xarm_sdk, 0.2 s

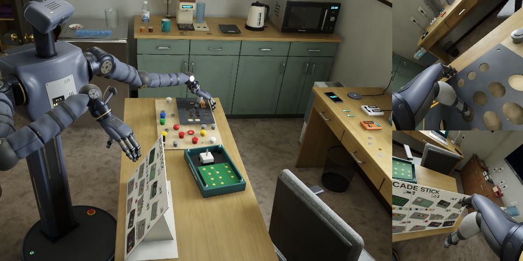R 499 -34 352, 0 0 -100, 97 26 0, 96, tips 15 -12 123, 21 106 124, 4 106 125, -13 107 122, -28 104 102. L 214 854 24, -1 -1 -100, -70 -71 2, 96, tips 15 12 123, 21 -106 124, 4 -107 125, -13 -107 122, -28 -104 102. Base. Camera 1284 -715 1130, -48 68 -55, 79 61 7
right.set_servo_cartesian([499.1, -33.8, 352.1, 179.8, 0.0, 105.1])
right.set_gripper_position(850)
right.move_thumb(14.9, -12.1, 123.1)
right.move_index(21.1, 105.7, 124.2)
right.move_middle(4.0, 106.3, 125.3)
right.move_ring(-12.5, 106.7, 121.6)
right.move_little(-28.1, 104.4, 102.2)
left.set_servo_cartesian([213.6, 853.9, 23.6, 179.0, 0.1, -44.7])
left.set_gripper_position(850)
left.move_thumb(15.1, 12.0, 122.7)
left.move_index(21.2, -106.1, 123.9)
left.move_middle(3.7, -106.7, 124.8)
left.move_ring(-12.8, -106.6, 121.9)
left.move_little(-28.0, -104.4, 102.2)
base.move(0.0, 0.0, 0.0)

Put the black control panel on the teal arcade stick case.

right.set_servo_cartesian([499.2, -34.0, 352.1, 179.8, 0.0, 105.1])
right.move_thumb(14.9, -12.0, 123.1)
left.set_servo_cartesian([213.5, 853.9, 23.5, 179.0, 0.1, -44.7])
left.set_gripper_position(794)
left.move_thumb(15.1, 4.1, 124.7)
left.move_index(21.2, -96.1, 125.9)
left.move_middle(3.7, -100.7, 125.9)
left.move_ring(-12.8, -101.6, 121.9)
left.move_little(-28.0, -101.4, 104.2)
